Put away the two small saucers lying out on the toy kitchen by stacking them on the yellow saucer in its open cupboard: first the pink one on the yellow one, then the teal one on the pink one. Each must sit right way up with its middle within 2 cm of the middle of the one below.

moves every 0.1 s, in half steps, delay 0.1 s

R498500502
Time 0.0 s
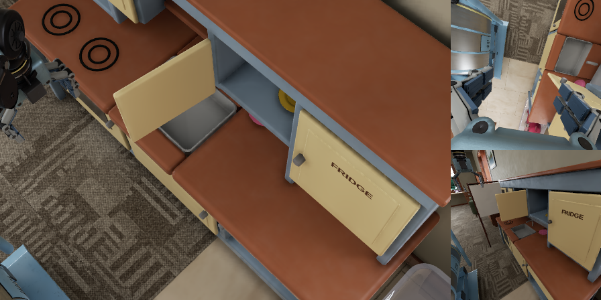C566 R408747383500600500572500570120

R504510500502496498500
R515524495505488494500
R527544489507480491500
R538560486509472487500
R542568484512468485500
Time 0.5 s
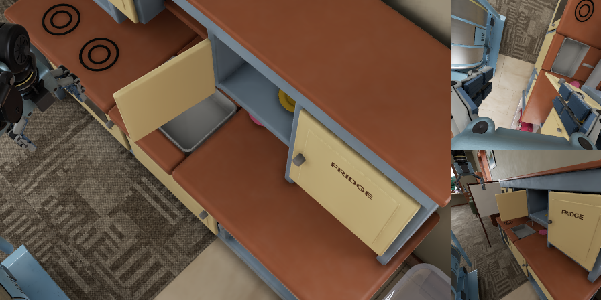C566 R413755381505600505561492579120

R544568484512466483500
R542568482510466483500
R544568484508468481500
R544568486508468481500
R543568488508468479500
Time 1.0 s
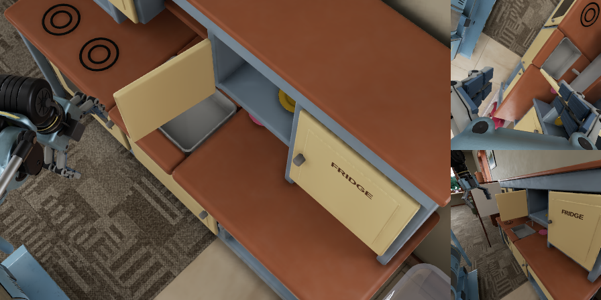C566 R425774377517597518533477592120

R543570488506470479500
R543570490504470478500
R545570495504470476500
R545570497504470476500
R546570501502470476500
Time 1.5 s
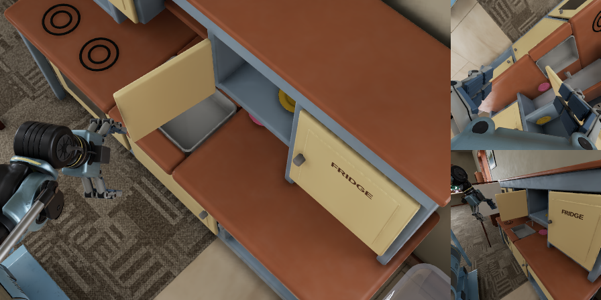C566 R436792374529591529501469595120

R546572503502470476500
R546572507503472474500
R548572507501472474500
R547572511499472474500
R547572515499474474500
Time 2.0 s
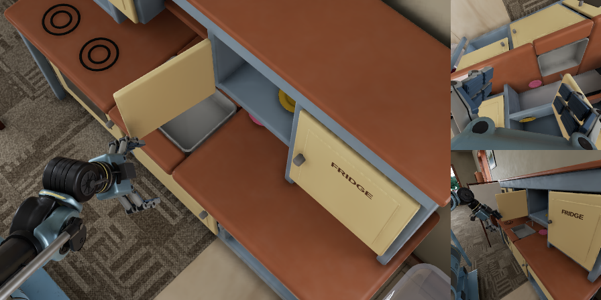C566 R449811376540583540469471591120

R548570519499476472500
R550570521499476472500
R550568525497476472500
R549566527497476472500
R547562533495476469500
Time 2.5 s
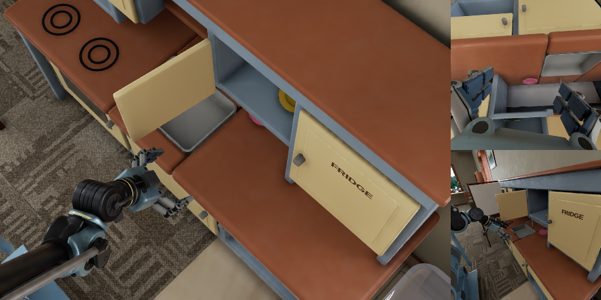C566 R462829381549572549443483581120

R549558535495478469500
R543550535495482473500
R533536528496486479500
R518520520497492486500
R507508509
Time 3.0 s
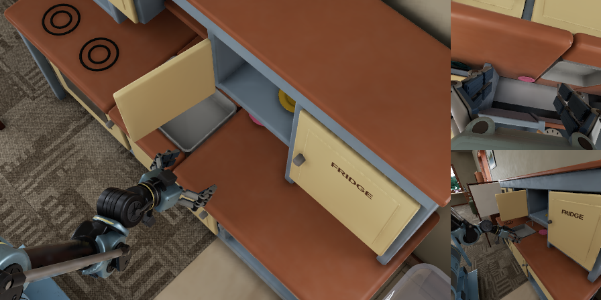C566 R472840388556562555430500571120

hold
hold
hold
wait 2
R498498504
hold
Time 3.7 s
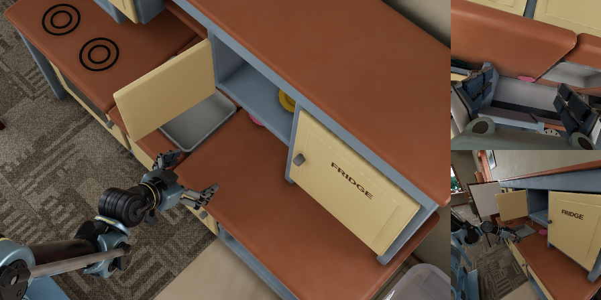C566 R472841389556562555430500571120

hold
R502500504500498500500
R514504522
R532512543502498498500
R551518568502498498500
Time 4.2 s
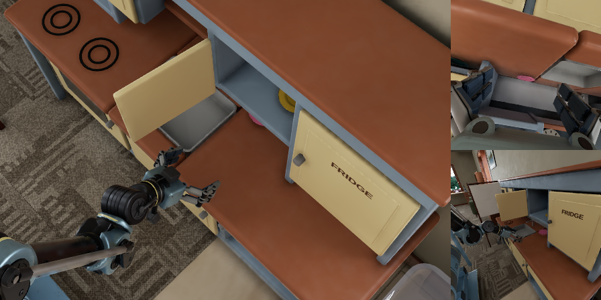C566 R475842393556561556429500570120

R564522583502496498500
R569524590502496498500
R571524592502496496500
R571524592502496496500
R571524592502496498500
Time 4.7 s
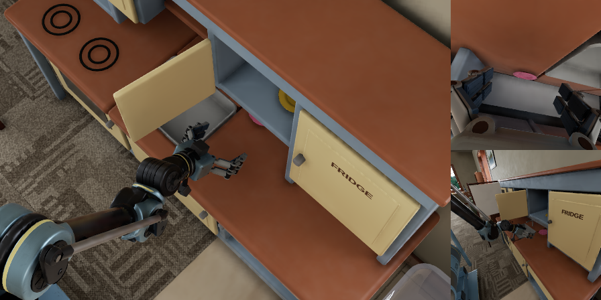C566 R493848415555559559427500568120

R569524590504496498500
R569524590504494496500
R571522592
R569518590502496496500
R555512574
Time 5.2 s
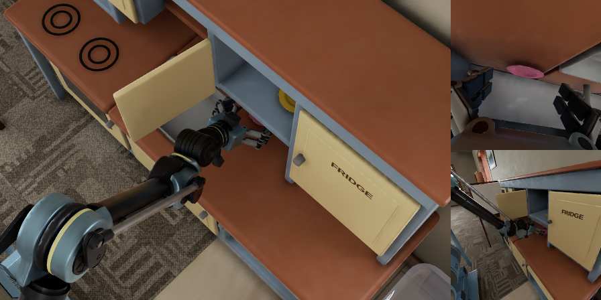C566 R512854439554557562424500565120

R539508552502498498500
R519502528
hold
hold
hold
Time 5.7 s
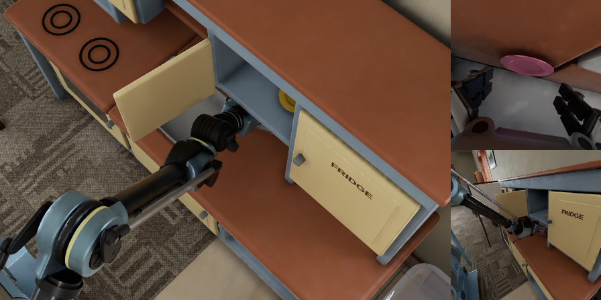C566 R517854445554556563424500565120

R510506505
R519514508
R517518508
R506516505
R500514502
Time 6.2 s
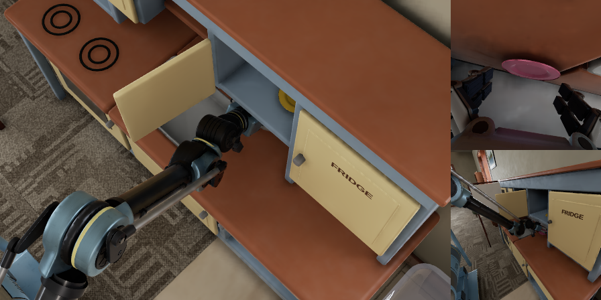C566 R520858447554556563424500565120

R498510502
hold
hold
R500500500500500500473
hold
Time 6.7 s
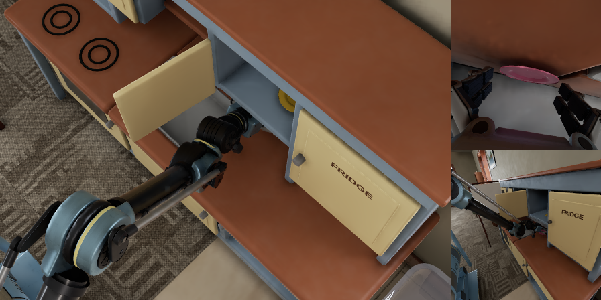C566 R520859447554556563424500565119

hold
hold
R496498498
R486490482
R474480461500502498492
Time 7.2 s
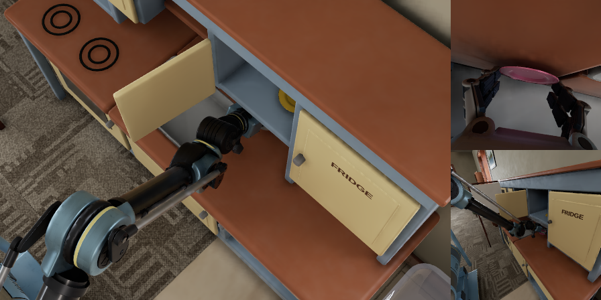C566 R519859445554556563424500565098

R460468440498504498500
R451458425498506498500
R448448420498506500500
R450442420498506500500
R454434423496506500500
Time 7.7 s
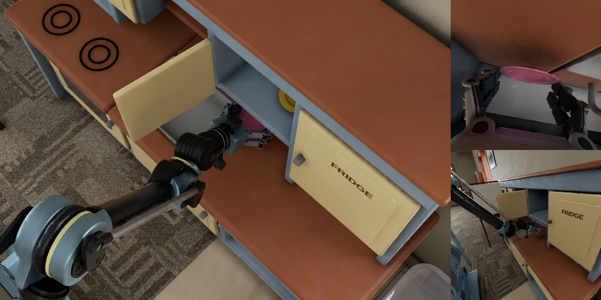C566 R508847427557556560427501568098

R457428427496506498500
R461422432498506498500
R466416438498506498500
R476408443498508498500
R485402452498508498500
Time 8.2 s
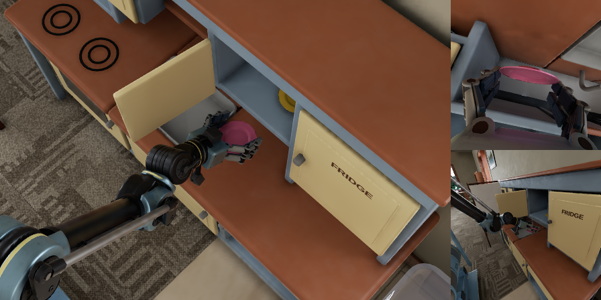C566 R498827409561556556431504572098

R499398466498508498500
R514398479498506498500
R532406499498506496500
R549418517498506496500
R566436539500506496500
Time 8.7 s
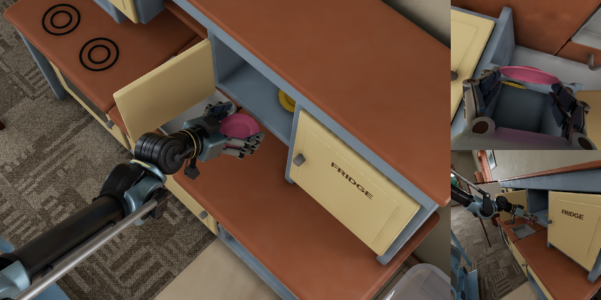C566 R503803405565557551435507576098

R579450552500506496500
R588472563500506496500
R590488567
R587504571500504498500
R581512571498504498500
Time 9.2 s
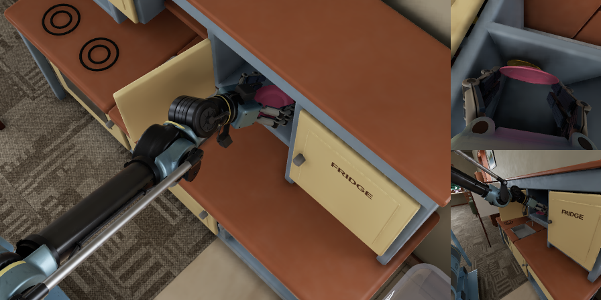C566 R525796420567556547438508578098

R566518561498504498500
R548516545500502498500
R526510525
hold
hold
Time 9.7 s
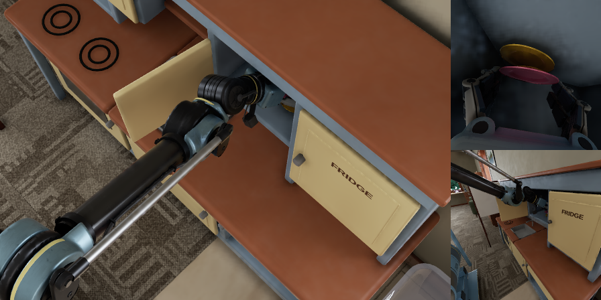C566 R536799429569556546440509580098

hold
R502512498
R505522494
R507522495
R502514496500500500510
R500508500500500500506
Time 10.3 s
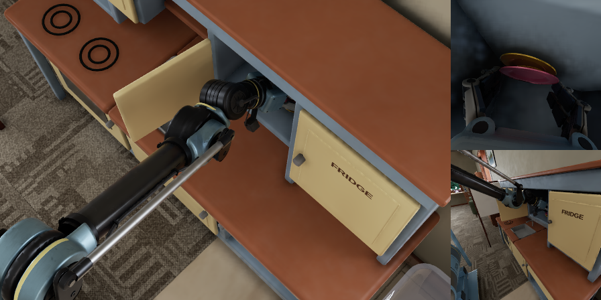C566 R537803428569556546440509579098

hold
hold
R496496498
R479488488498498498500
R458480474495494493500
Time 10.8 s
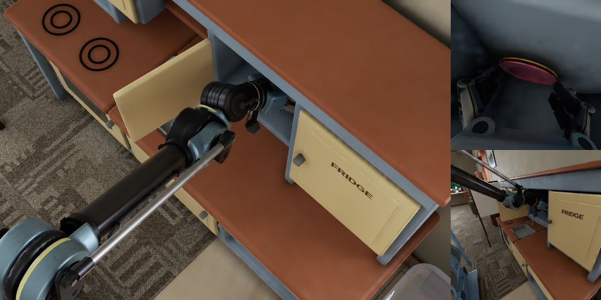C566 R536803427569556546440509579104

R434474455491490491500
R422476442489486487500
R417488431488482485500
R421508424486480482460
R436532419484480480460
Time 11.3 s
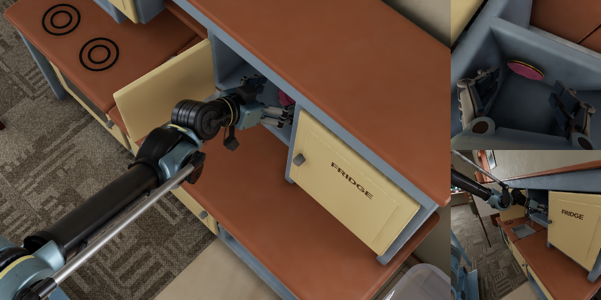C566 R519799413569552550433522570104

R450552418484478480460
R474568421484478480460
R492578421484480480460
R512584425484482480460
R521584430484484480471
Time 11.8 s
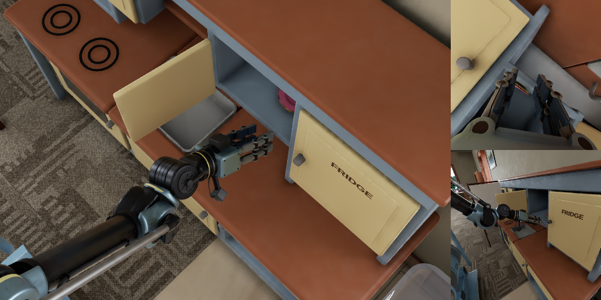C566 R510814392568546557427544553016

R535584433484484482500
R543582436486484482500
R551580439486484482500
R556578443486484480500
R564574446484484478500
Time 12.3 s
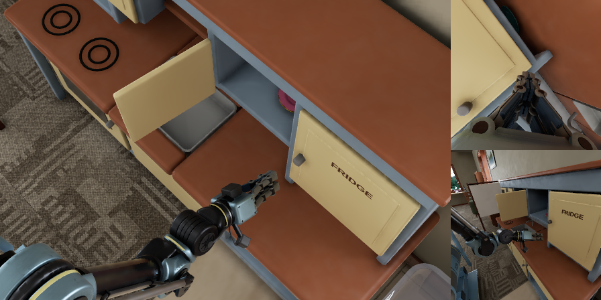C566 R520835375567541561430562536000

R570570449482484476500
R573562457483482474500
R572554465483482472500
R565540476481482470500
R554530487481482470500
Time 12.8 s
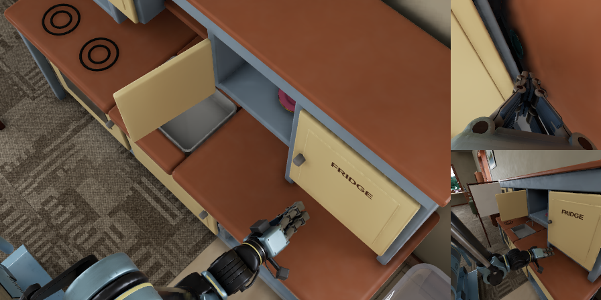C566 R539852364566535567442580516000

R543520496483484472500
R532514501485486474500
R524508504486486476500
R519506508488488479500
R515504510490490479500
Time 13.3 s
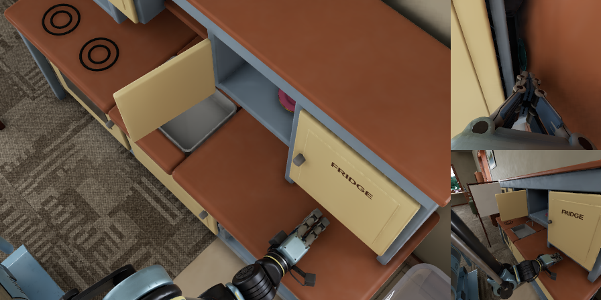C566 R548856363564529571461592497000

R511502509490490479500
R511502509490490479500
R509502509490490479500
R507502509490490481500
R505500507492492483500
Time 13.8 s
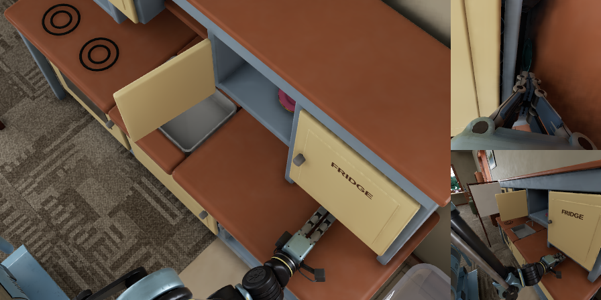C566 R552857365562524575480597486000

hold
R500500504
hold
hold
R508500501502500496500
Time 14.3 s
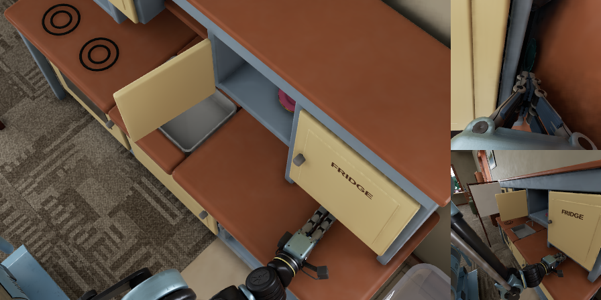C566 R552857366562522576486597483000

R518502504507500495500
R525504513507500495500
R526502523504500496500
R525502529
R525500529502500498500
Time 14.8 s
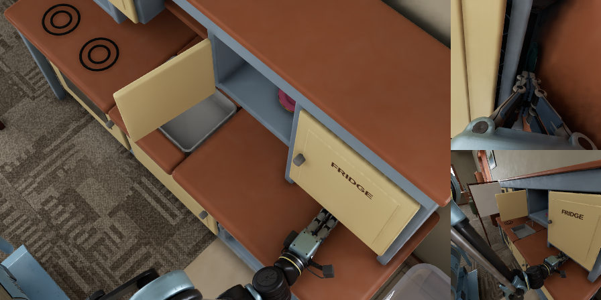C566 R558858369562517576489598487000

R522500524
R516500518500500500500
R509502511499502506500
R505502507501502512500
R504504502502502516500
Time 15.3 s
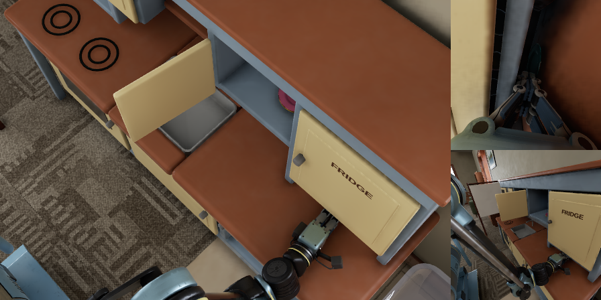C566 R562859373562518576487598487000

R504506500502504518500
R500504498501504514500
R492500495
R483498486500500502500
R474498477
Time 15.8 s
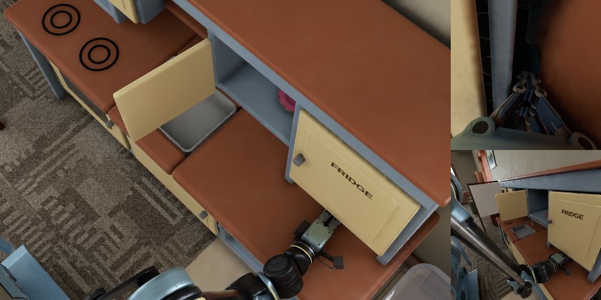C566 R562860373562524575476597489000

R463498464496500504500
R456496457493500509500
R460494460494502517500
R467494468498506522500
R475494473502508522500
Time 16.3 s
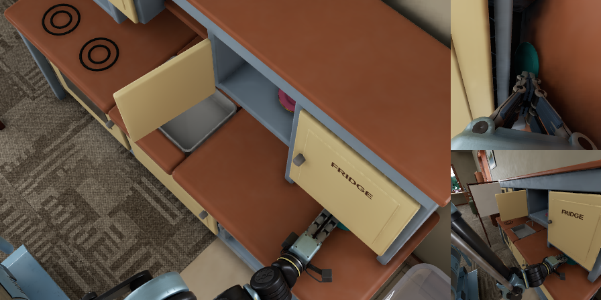C566 R553859363560531574468594487000

R478494476504508522500
R482494478504508522500
R482496480504508524500
R482496480506508523500
R484496480506510523500
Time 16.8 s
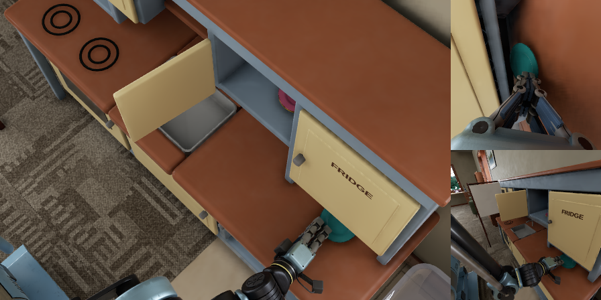C566 R547858357558541571448585493000

R486496480506510523500
R484494480506510521500
R486494480506510521500
R486496482506510521500
R486496482506512521500
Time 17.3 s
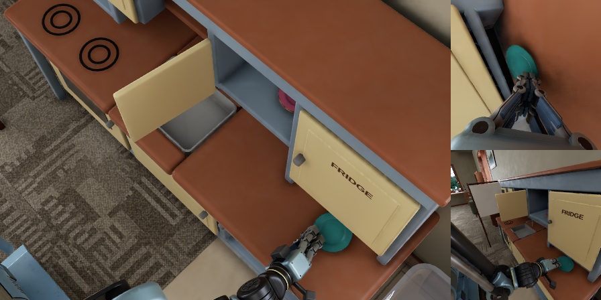C566 R544857352555547568433574503000

R486498484504512521500
R489498487504510519500
R491496489505508515500
R495488493
R496480498
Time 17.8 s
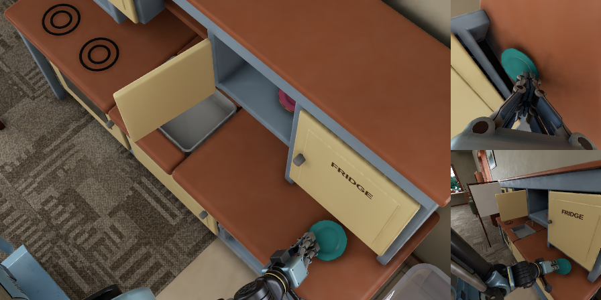C566 R541857348554553566423562513000

R500482500
R500492502
R500498502
hold
R500498502500502502500
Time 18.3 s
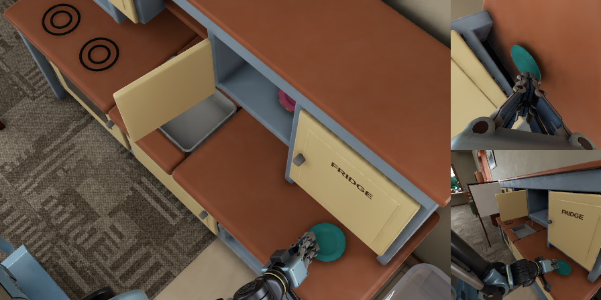C566 R541854347554553566423562513000

R504494504503506508500
R508488505509512513500
R512484505512516519500
R515484508514518522500
R515486508512518521500
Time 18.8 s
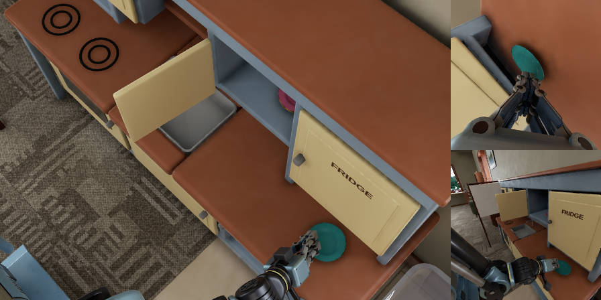C566 R543852348553555565418552524000

R511488507510516517512
R509492507509512515500
R508494505509512513524
R508496505509512513500
R508496505507510511516
